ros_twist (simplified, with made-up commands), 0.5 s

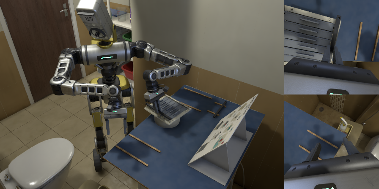R 561 -17 983, 49 -8 -87, -15 -99 0, 72. L 426 235 969, 27 16 -95, 51 -86 0, 11. Base. Camera 1411 -67 1810, -80 17 -58, 22 98 -1

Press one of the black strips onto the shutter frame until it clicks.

right_twist: {linear: {x: 0.000, y: 0.000, z: 0.000}, angular: {x: 0.00, y: 0.00, z: 0.00}}
right_gripper: {position: 0.072}
left_twist: {linear: {x: -0.003, y: 0.002, z: -0.020}, angular: {x: 0.00, y: 0.00, z: 0.00}}
left_gripper: {position: 0.000}
cmd_vel: {linear: {x: 0.000, y: 0.000}, angular: {z: 0.000}}
